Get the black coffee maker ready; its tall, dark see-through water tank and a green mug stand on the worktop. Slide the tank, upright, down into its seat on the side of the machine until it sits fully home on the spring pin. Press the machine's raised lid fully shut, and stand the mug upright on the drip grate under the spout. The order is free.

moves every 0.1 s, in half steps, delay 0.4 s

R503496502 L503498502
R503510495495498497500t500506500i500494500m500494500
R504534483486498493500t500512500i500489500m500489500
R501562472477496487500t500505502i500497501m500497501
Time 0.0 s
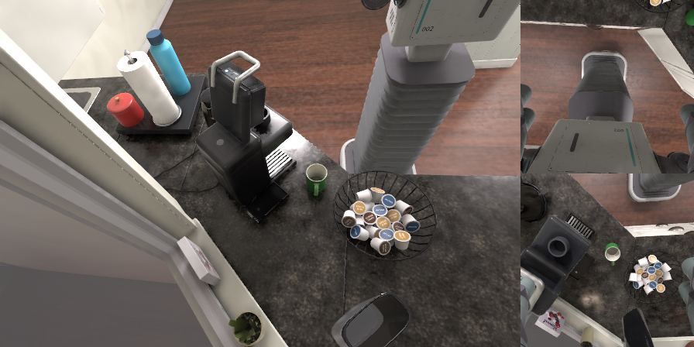C559 R520572412500600500599500490126t500425646i512574647m488574647e526555496 L630572405500600500401500510126t500575645i512426647m488426647e711544444

R501578465470496483500t500513503i500490502m500490502
R503588459467494481500t500500499i500497499m500497499
R507590457463496480500i500499499m500499499
R510586459464496479500t500497497i500501498m500501498
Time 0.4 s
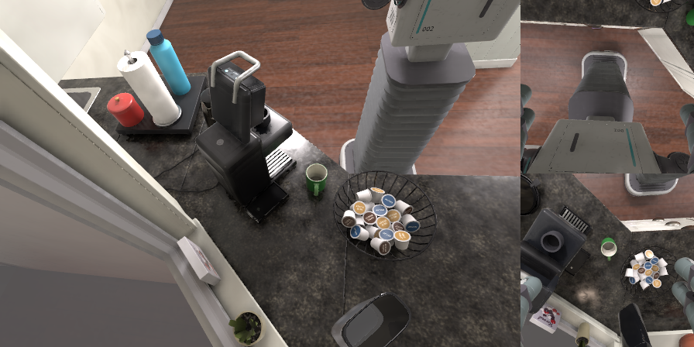C559 R520577409503600494599496491115t500434646i512565647m488565647e523557498 L630572404500600500401500510126t500575645i512426647m488426647e711544444

R513582463465498480500t500504500i500497500m500497500
R513582466465500480500t500517503i500486502m500486502
R516576468465500480500t500505501i500497501m500497501e458614520
R520574470468502479500t500496499i500504499m500504499e484570535
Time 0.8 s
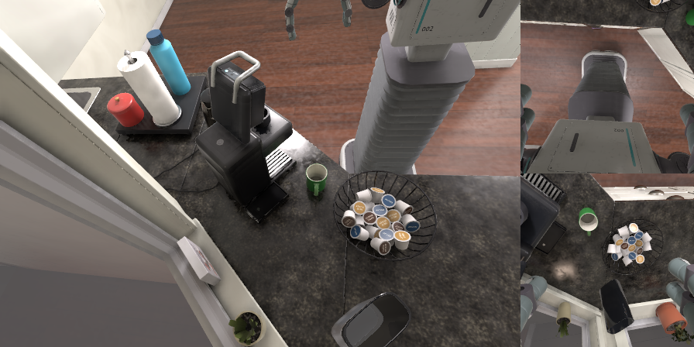C559 R520595400517594471598481497110t500435646i512563647m488563647e510572504 L630572405500600500401500510126t500575645i512426647m488426647e711544444

R521576471468504479500e501536549
R519578474468508479500
R518576476468510479500
R515582477468514479500
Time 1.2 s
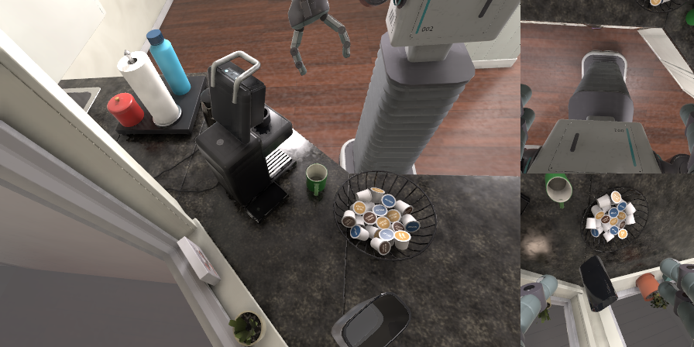C559 R523612392531581450594467504094t500444647i512556648m488556648e499596508 L630572405500600500401500510126t500575645i512426647m488426647e711544444

R514588478467518481500
R513592480469522485500
R512596482473524487500
R512604486475528491500
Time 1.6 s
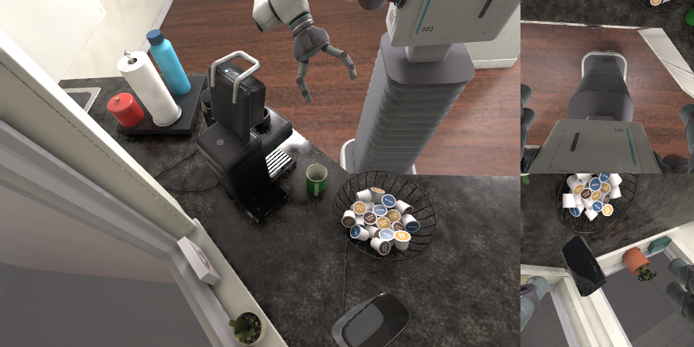C559 R527628385539563432588454508107t500437646i512562647m488562647e500602517 L630572405500600500401500510126t500575645i512426647m488426647e711544444

R511612491481532497500 L505498503
R508614496488534504500
R506616502496534509500e486518462
R504612508505532515500e483490446
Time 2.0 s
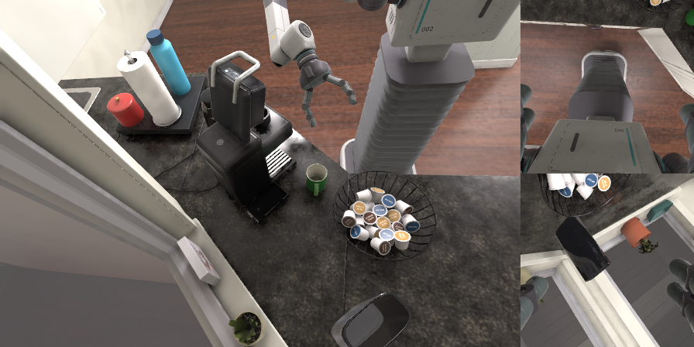C559 R529647381533543416584445505108t500437646i512562647m488562647e500608523 L630572405500600500401500510126t500575645i512426647m488426647e711544444

R506610513513530520500e481490437
R503600517520526525500
R499596523523520527500
R500588526526516529500
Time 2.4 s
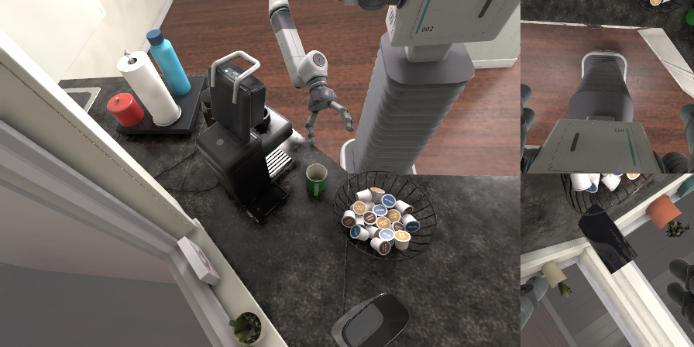C559 R530670379511537408585448489108t500437646i512562647m488562647e498618520 L630572405500600500401500510126t500575645i512426647m488426647e711544444

R498578525527514528500
R502576526529512529500
R502572526527510528500
R502560523525508524500
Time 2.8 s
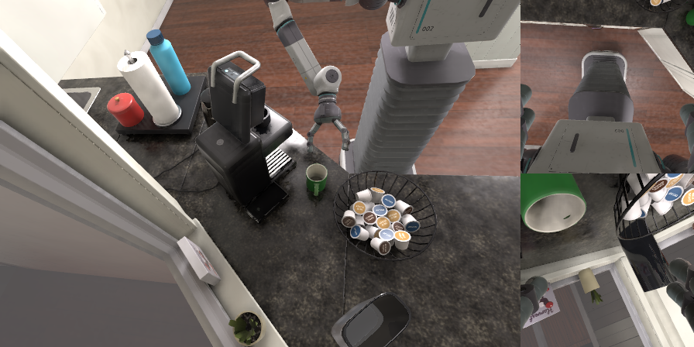C559 R529691383490549413589466470108t500437646i512562647m488562647e495618508 L630572404500600500401500510126t500575645i512426647m488426647e711544444

R501542517520506518500
R501526513514504512500
hold
hold
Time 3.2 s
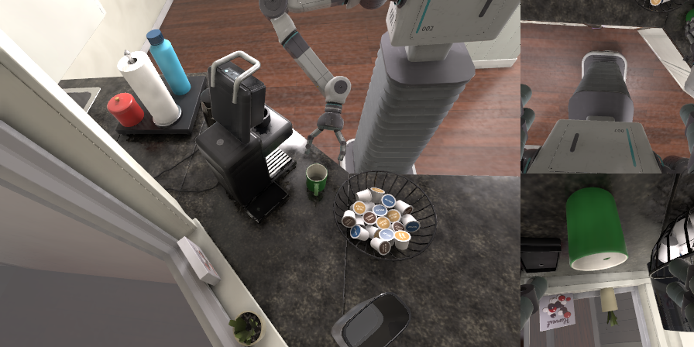C559 R528708388473561425591490459108t500437646i512562647m488562647e494626498 L630572405500600500401500510126t500575645i512426647m488426647e711544444

hold
hold
hold
hold
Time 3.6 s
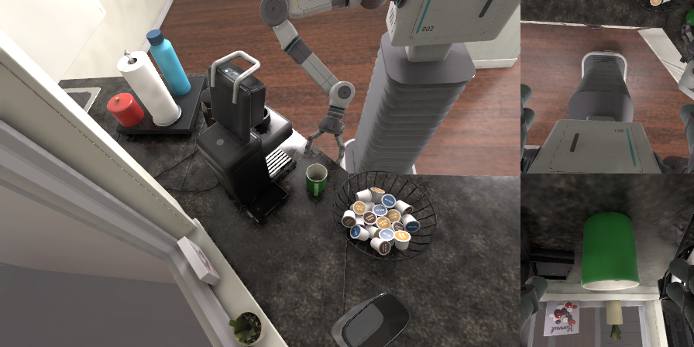C559 R528713390467565431590500456108t500437646i512562647m488562647e494630494 L630572405500600500401500510126t500575645i512426647m488426647e711544444

R504494501
hold
hold
R503496502
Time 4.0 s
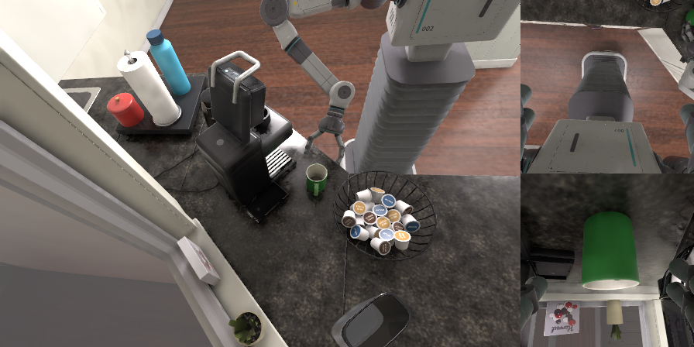C559 R528713390467565431590500456108t500437646i512562647m488562647e494630494 L630572405500600500401500510126t500575645i512426647m488426647e711544444

hold
Rt500503500i500498500m500498500
R500510493495502504500t500506500i500495500m500495500
R496526481489502505500i500495500m500495500
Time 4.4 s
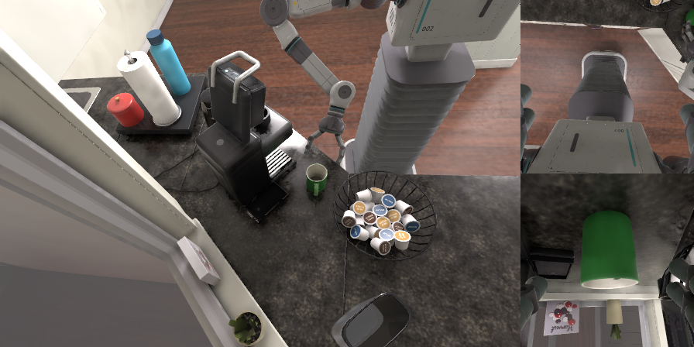C559 R528712390467564431590500456108t500437646i512562647m488562647e494630494 L630572405500600500401500510126t500575645i512426647m488426647e711544444

R489540469486504507500t500503500i500495500m500495500
R483544460486504507500i500496500m500496500
R484540458488504507500t500501500
R483528460492502504500t500502500
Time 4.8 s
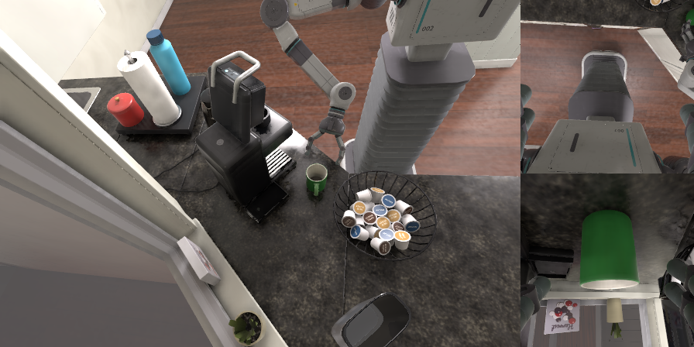C559 R528714389465563430590500456101t500441646i512559646m488559646e494631493 L630572405500600500401500510126t500575645i512426647m488426647e711544444

R486518467t500502500i500496500m500496500
R485510471497500501500t500499500i500499500m500499500
R492504483t500501500
hold
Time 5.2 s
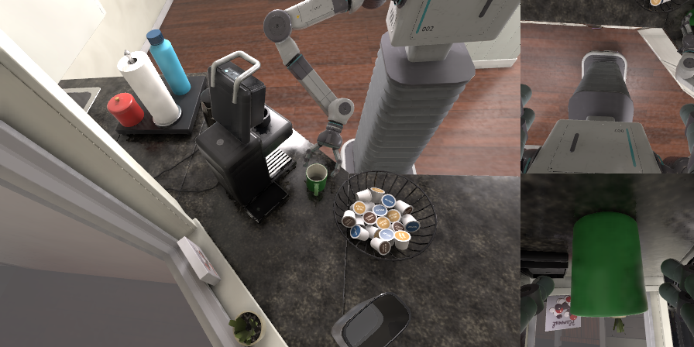C559 R525723380461555426588500453094t500443646i512555646m488555646e496639485 L630572404500600500401500510126t500575645i512426647m488426647e711544444

R502498501m500501500
hold
hold
hold
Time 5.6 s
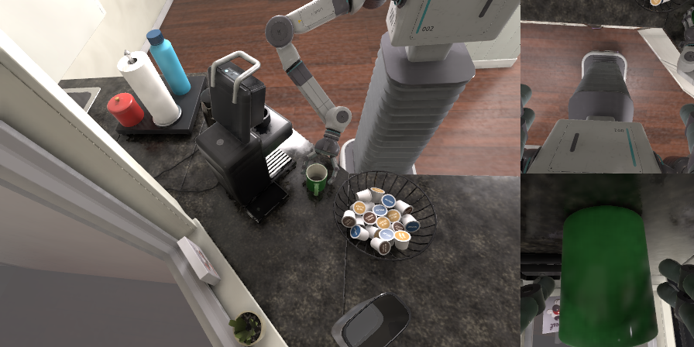C559 R522725375461553425588500453092t500444646i512553646m488553646e497642482 L630572405500600500401500510126t500575645i512426647m488426647e711544444

hold
R502496504
hold
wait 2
Rt500504500i500495500m500495500
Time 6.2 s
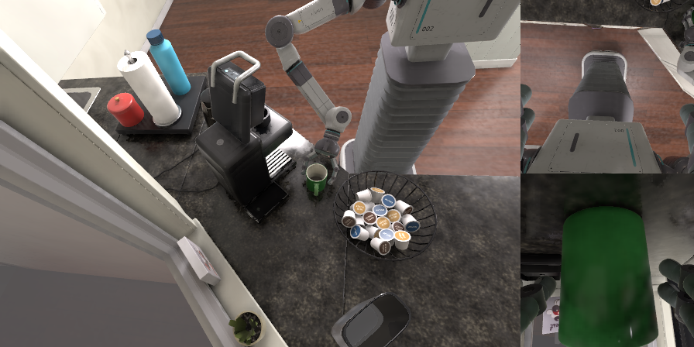C559 R522726375461553425588500453091t500445646i512553646m488554646e497642481 L630572405500600500401500510126t500575645i512426647m488426647e711544444

Rt500510500i500490500m500490500
Rt500511500i500488500m500488500
Rt500509500i500495500m500495500
Rt500502500
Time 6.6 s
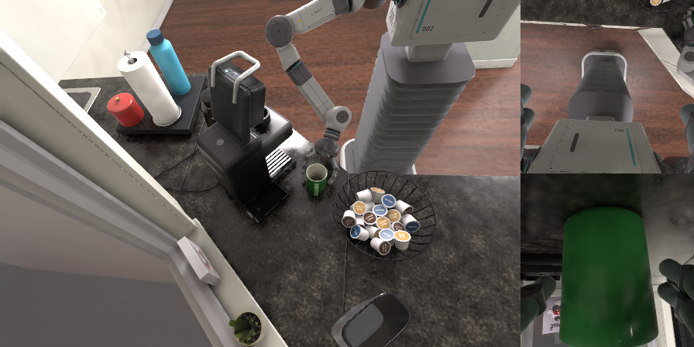C559 R522725375461553425588500453091t500445646i512553646m488554646e497642482 L630572405500600500401500510126t500575645i512426647m488426647e711544444

Rt500503500i500493500m500493500
Rt500515499i500483499m500484499
Rt500527496i500475497m500476497
Ri500478497m500479497
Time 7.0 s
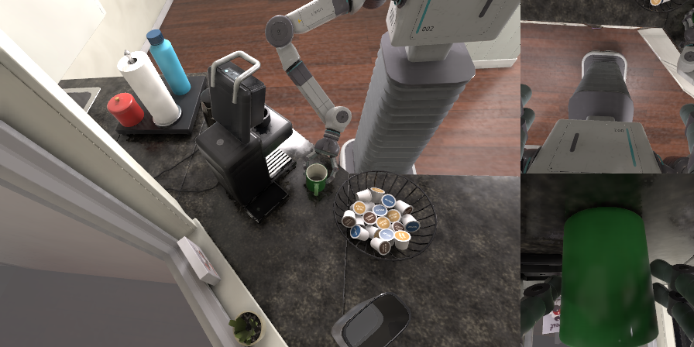C559 R522725375461553425588500453074t500454646i512545646m488545646e497642482 L630572405500600500401500510126t500575645i512426647m488426647e711544444

Rt500529494i500477496m500477496
Rt500526496i500479497m500479497
Rt500523496i500480497m500480497
Rt500521497i500482497m500482497
R502488501t500519498i500483498m500483498
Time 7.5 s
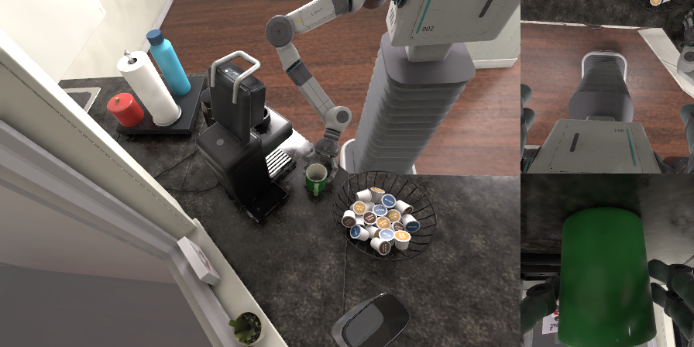C559 R522725375461553425588500453070t500454646i512541647m488542647e497642482 L630572405500600500401500510126t500575645i512426647m488426647e711544444

R501466503t500518498i500484498m500484498
R492446512m500485498
R472440535499502502500i500485498
R451456556t500518498
R438476569
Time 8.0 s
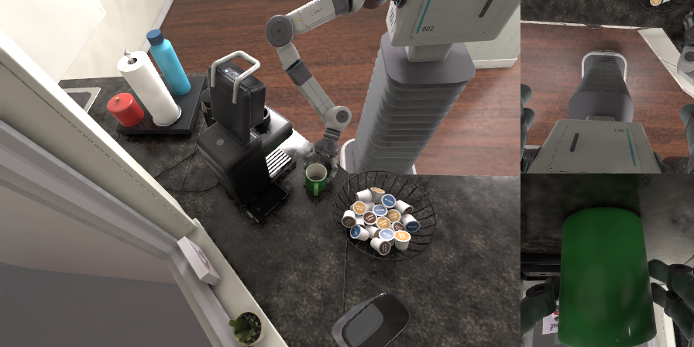C559 R522725375461554425588500453071t500454646i512541647m488542647e497642482 L630572405500600500401500510126t500575645i512426647m488426647e711544444

R432490575
R428498580500502500500
R428498577
R428498570500502500500e509458552
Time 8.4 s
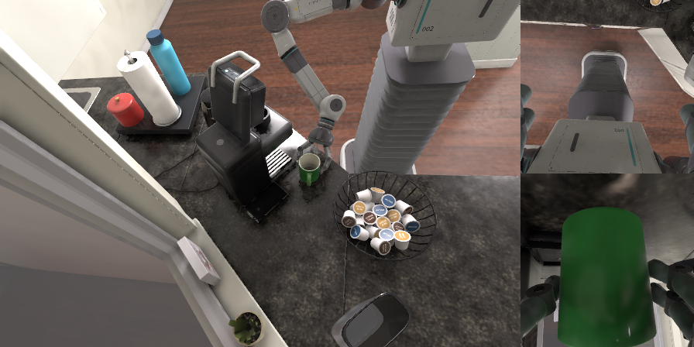C559 R514715383460553426588500452071t500454646i512541647m488542647e494633490 L630572405500600500401500510126t500575645i512426647m488426647e711544444

R424496560
R431498543499502502500
R438498529
R438498514500502500500
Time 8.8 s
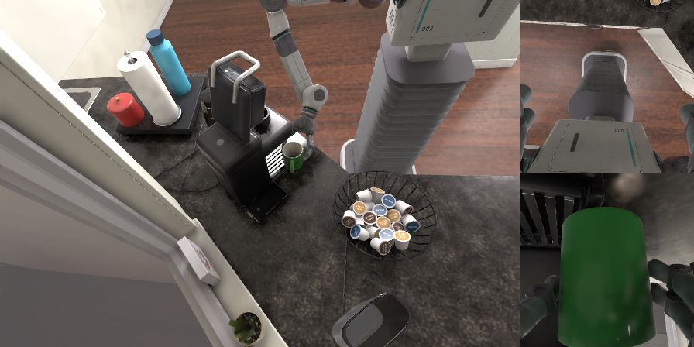C559 R499716398459553426588500452071t500454646i512541647m488542647e494621503 L630572405500600500401500510126t500575645i512426647m488426647e711544444

R445498504
R458502501
R478506500
R492508502
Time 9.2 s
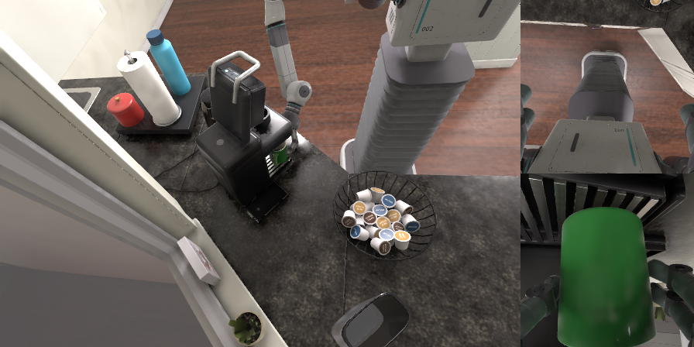C559 R485716406458553426587500451071t500454646i512541647m488542647e496615510 L630572405500600500401500510126t500575645i512426647m488426647e711544444

R501506503
R503502502
hold
hold
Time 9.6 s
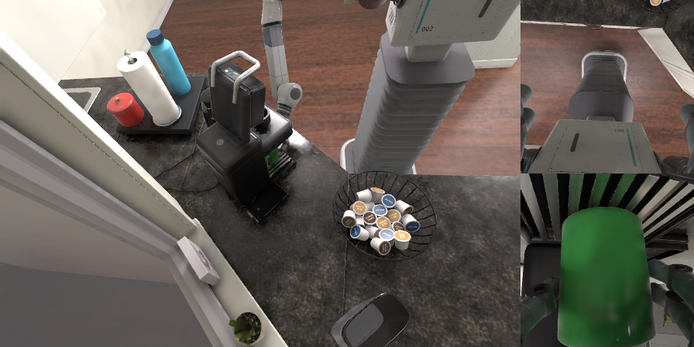C559 R477718406458553427587500450071t500454646i512541647m488542647e496615511 L630572405500600500401500510126t500575645i512426647m488426647e711544444

hold
R503500502t500516499i500487499m500487499
Rt500506503i500496502m500496502
Rt500492504i500512503m500512503
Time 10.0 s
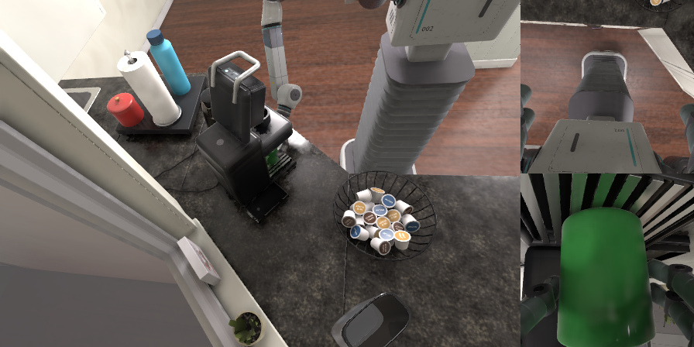C559 R477719406458553426587500450071t500454645i512541647m488541647e496616510 L630572405500600500401500510126t500575645i512426647m488426647e711544444

Rt500479502i500523502m500523502
Rt500473498i500526499m500526499
Rt500482497
Rt500491497i500513497m500512497
Rt500495498i500507498m500507498
hold
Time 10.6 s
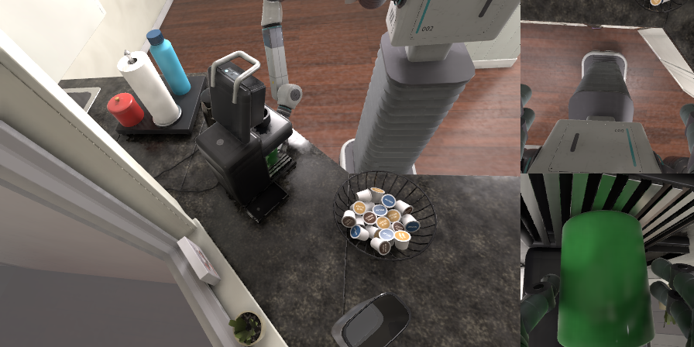C559 R477719406458553427587500450090t500445649i512552650m488552650e496616510 L630572405500600500401500510126t500575645i512426647m488426647e711544444

R508494510t500504500i500496500m500496500
R520492532t500512500i500489500m500489500
R533486555t500512500i500488500m500489500
R545478577t500510499i500489499m500490499
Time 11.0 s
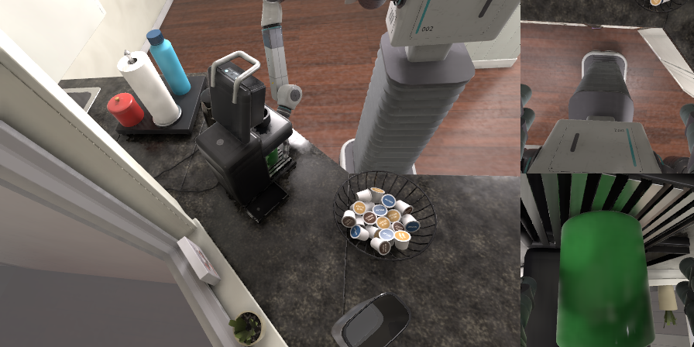C559 R477719406458553427587500450126t500426646i512572647m488572647e496616510 L630572405500600500401500510126t500575645i512426647m488426647e711544444

R558468576499500502500t500508500i500489500m500490500
R571460544499498504500t500506500i500489500m500489500
R580458502501496510500t500506500i500488500m500488500
R577462455503496514500t500506500i500489497m500489499 L503498499
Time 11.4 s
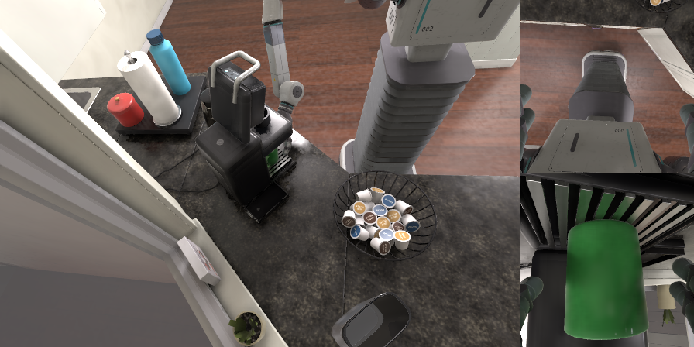C559 R480718411458553427587500450111t500435646i512563647m488563647e497613513 L630572405500600500401500510126t500575645i512426647m488426647e711544444

R573468426503494514500t500508500i500488492m500489493
R570474415503494514500t500508500i500487486m500488488
R570474415503494514500t500509498i500495493m500493491
R571472417502496516500t500509494i500497493m500496493
